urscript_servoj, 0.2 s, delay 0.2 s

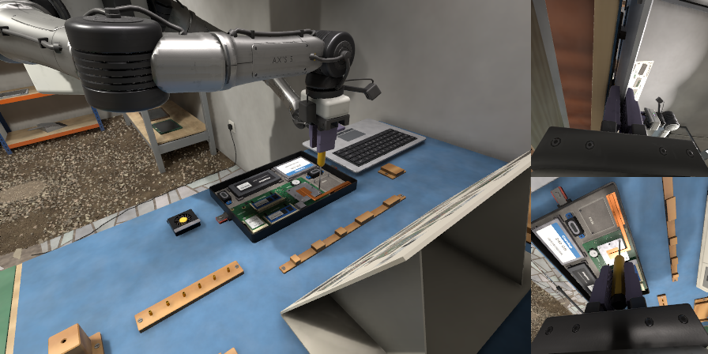R joints 83 25 -91 76 85 -84 12, 616 -132 143, 0 0 -100, 63 -78 0, 16. L joints 53 42 -94 69 -121 -36 101, 639 231 12, 75 -66 0, 0 0 100, 5. Torso joints 300. Base. Camera 659 -672 406, -26 80 -54, 96 26 -7
servoj([1.4457, 0.4412, -1.5867, 1.3321, 1.4779, -1.4737, 0.2174]) # right
rq_move(211) # right
servoj([0.9229, 0.7342, -1.6343, 1.1983, -2.1154, -0.6360, 1.7547]) # left
rq_move(242) # left
set_torso([0.300])
set_base([0.000, 0.000, 0.0000])

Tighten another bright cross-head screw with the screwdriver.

servoj([1.4281, 0.4451, -1.5646, 1.3352, 1.4572, -1.4845, 1.2106]) # right
rq_move(255) # right
servoj([0.9215, 0.7355, -1.6323, 1.2001, -2.1150, -0.6383, 1.7507]) # left
rq_move(255) # left
set_base([0.000, 0.000, -0.0003])
